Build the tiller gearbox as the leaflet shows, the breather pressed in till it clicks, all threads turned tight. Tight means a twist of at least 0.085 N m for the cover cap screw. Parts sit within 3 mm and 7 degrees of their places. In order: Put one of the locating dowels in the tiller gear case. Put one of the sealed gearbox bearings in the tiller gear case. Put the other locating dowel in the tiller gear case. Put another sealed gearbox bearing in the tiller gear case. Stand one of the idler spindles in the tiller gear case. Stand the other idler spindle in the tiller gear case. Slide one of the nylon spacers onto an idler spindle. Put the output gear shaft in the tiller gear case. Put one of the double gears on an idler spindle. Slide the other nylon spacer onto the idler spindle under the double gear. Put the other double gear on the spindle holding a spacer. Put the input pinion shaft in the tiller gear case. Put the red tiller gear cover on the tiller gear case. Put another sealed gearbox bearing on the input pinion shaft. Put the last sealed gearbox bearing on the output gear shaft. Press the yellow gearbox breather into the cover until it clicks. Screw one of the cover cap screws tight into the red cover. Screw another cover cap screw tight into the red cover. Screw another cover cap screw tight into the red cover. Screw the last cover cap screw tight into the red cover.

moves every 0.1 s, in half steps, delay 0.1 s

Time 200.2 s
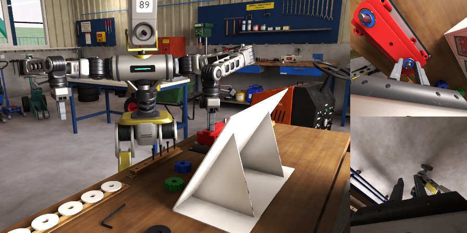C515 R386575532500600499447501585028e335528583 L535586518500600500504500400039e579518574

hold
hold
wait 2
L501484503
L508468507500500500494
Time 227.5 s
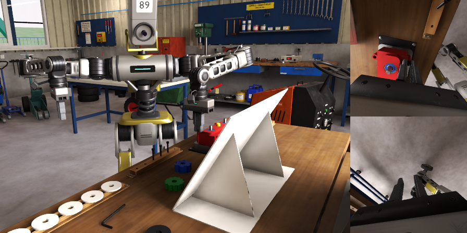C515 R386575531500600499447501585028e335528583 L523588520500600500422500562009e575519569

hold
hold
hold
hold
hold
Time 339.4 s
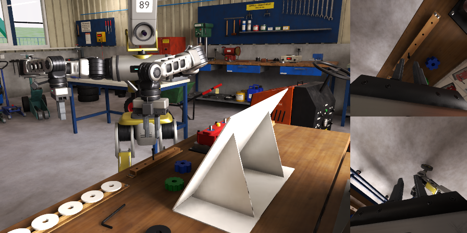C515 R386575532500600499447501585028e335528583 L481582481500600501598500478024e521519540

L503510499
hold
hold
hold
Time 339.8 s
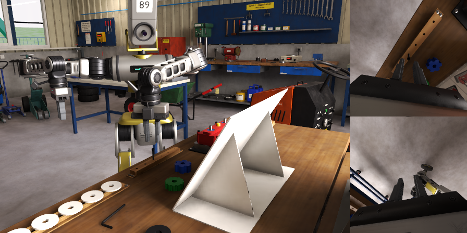C515 R386575532500600499447501585028e335528583 L481584481500600500597500478024e521520540

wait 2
L500514500
L500528500
L500534500
L500530500
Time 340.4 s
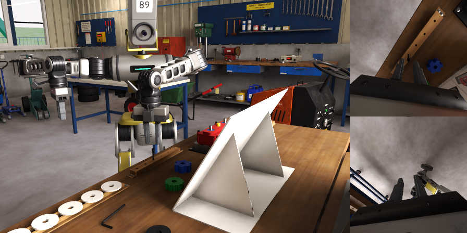C515 R386575532500600499447501585028e335528583 L481588481500600500597500478024e521522540

L500520500
L500510500
L500504500
hold
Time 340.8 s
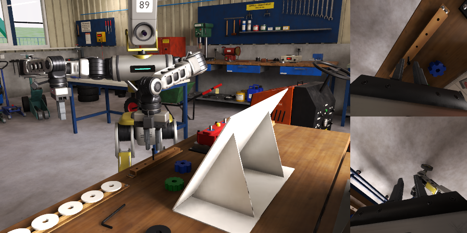C515 R386575532500600499447501585028e335528583 L481592481500600500597500478024e521524540

L500500500500500500476
hold
hold
hold
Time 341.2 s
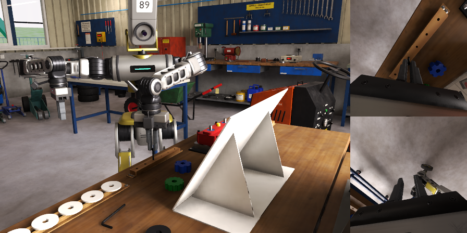C515 R386575532500600499447501585028e335528583 L481592481500600500597500478008e521524540

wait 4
L500502500
hold
hold
L500484500
L504462501
L514438507500494500500
L531428515499488502500
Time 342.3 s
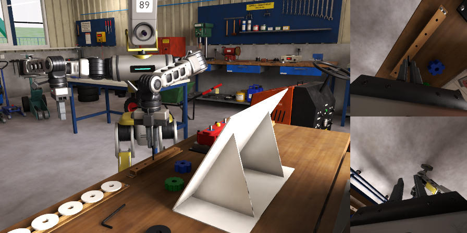C515 R386575531500600500447501585028e335528583 L482584482500600500598500479008e523520540

L557438525500478500500
L579458534500470500500e583452529
L590472540502466501500
L593474542502466501500
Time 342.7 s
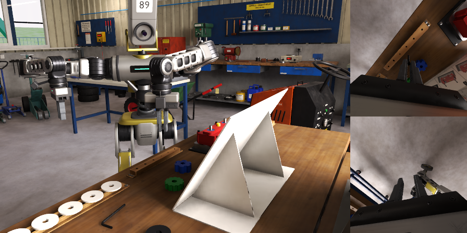C515 R386576532500600500447501585028e335528583 L495575487500600499600500496008e540510547

L593476542502466501500
L593476542500466500500
L593478542501464498500
L592476541503464499500
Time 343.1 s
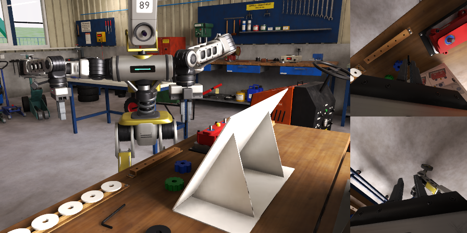C515 R386575531501600499447501585028e335528583 L515570497500600499598501521008e558506557

L592476541502466501500
L590480538500468500500e558492559
L579502534501470498500e546498550
L562524528501476498500
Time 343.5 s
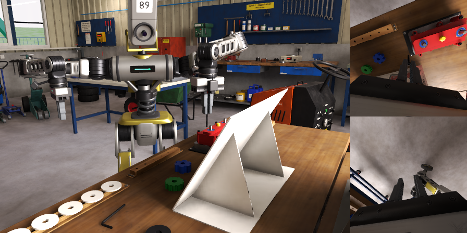C515 R386575532500600499447501585028e335528583 L534565505500600499589501545008e570504570

L536536517502486501500
L513534505
L503524499
L500512500
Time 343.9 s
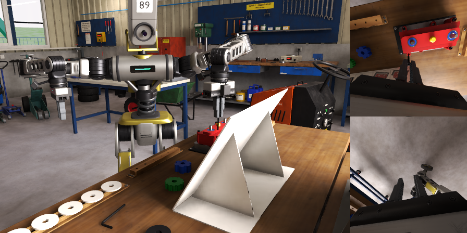C515 R386575532500600500447501585028e335528583 L541572508499600500585500553008e574508572

hold
hold
hold
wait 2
L501506498499500497500
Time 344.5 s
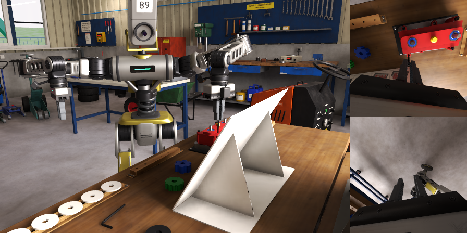C515 R386575532500600499447501585028e335528583 L541573508499600500585500553008e574508572

L501510498
L501512498
L501510498
L502508501500506500500
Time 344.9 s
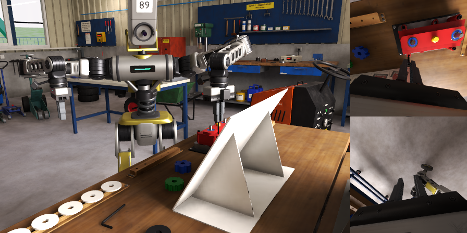C515 R386575532500600499447501585028e335528583 L541575508501600500585500553008e574508571

L500506500500512500500
L500506500500522500500
L500506500500530500500
L500506500500532500500
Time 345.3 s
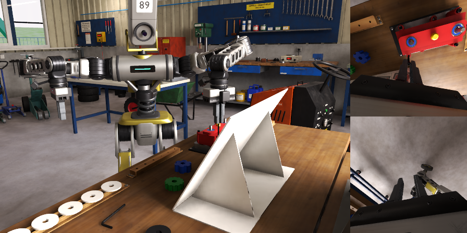C515 R386575531500600499447501585028e335528583 L541577508501600499592500540008e574510571

L500508500500530500500
L500516500500520500500
L500526500500510500500
L500532500
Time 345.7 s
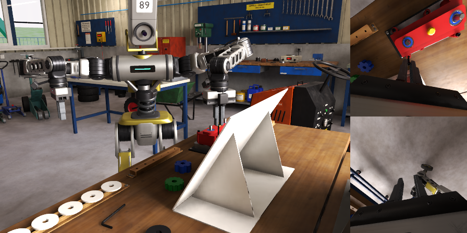C515 R386575532500600499447501585028e335528583 L541580508501600500597500525008e574511571

L500530500
L500524500500504500500
L500518500500510500500
L500512500500520500500
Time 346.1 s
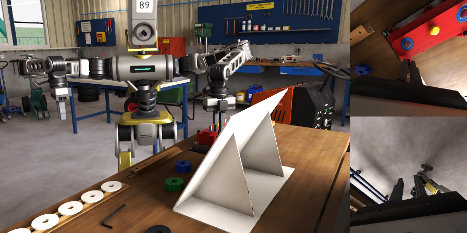C515 R386575532500600499447501585028e335528583 L541585508500600500598500521008e574514570

L500510500500530500500
L500508500500536500500e499500497
L500508500500536500500
L500504500500522500500
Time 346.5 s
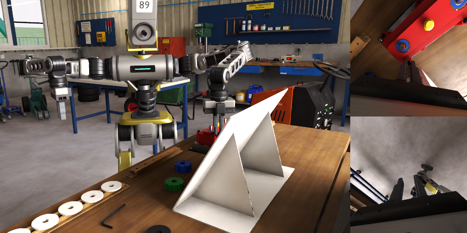C515 R386575532500600499447501585028e335528583 L541587508500600500600500497008e574514569

hold
hold
L501502498500542500500
L501502498500584500500
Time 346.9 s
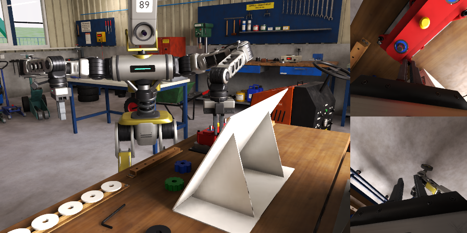C515 R386575532500600499447501585028e335528583 L541587508500600500598500482008e574515569

L503502499500602500500
L503502499500604500500e502506501
L503502499500604500500
L503502499501602498500
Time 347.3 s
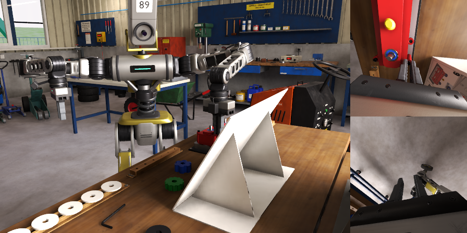C515 R386575532500600499447501585028e335528583 L541587508500600500559500419008e575516570

L503502499501602498500
L503502499500604500500e500500500
L503502499500604500500
L503502499501602498500
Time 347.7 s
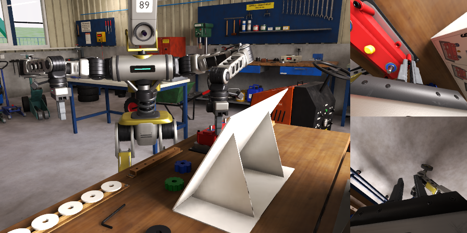C515 R386575532500600499447501585028e335528583 L541587508500600500487500401008e575517570

L503502499500602500500
L503502499500604500500
L503502499501604498500
L503502499501602498500e500502500
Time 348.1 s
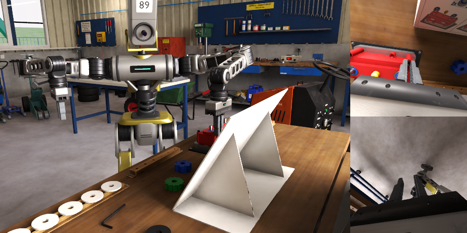C515 R386575532500600499447501585028e335528583 L541587508500600500422500437008e576519570

L503502499500602500500
L503502499500604500500
L503502499501604498500
L503502499499596497500e500500500
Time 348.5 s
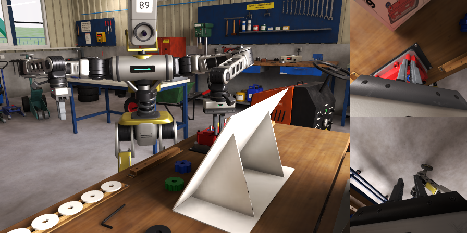C515 R386575532500600499447501585028e335528583 L541587508500600500400500509008e576521570

L501502498500560500500
L501502498500522500500
hold
hold
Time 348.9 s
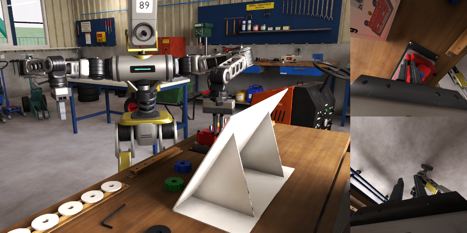C515 R386575532500600499447501585028e335528583 L541587508500600500406500535008e576520570

L501502498500500500510
L501502498500500500507
hold
L500498500
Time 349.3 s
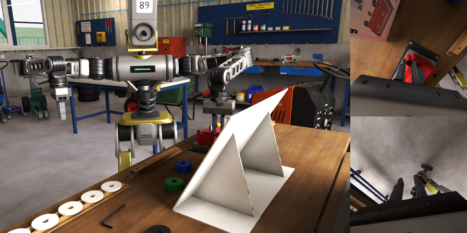C515 R386575531500600500447501585028e335528583 L541588508500600500406500535015e576520570

L500498500498474499500
L500500500498430499500
L500500500500398500500
L500500500500388500500e498492499
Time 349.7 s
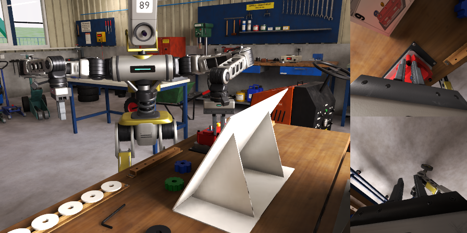C515 R386575532500600499447501585028e335528583 L541588508501600500400501492015e576520570

L500500500500388500500
L500500500499388502500
L500500500499388502500e498492499
L500500500500388500500
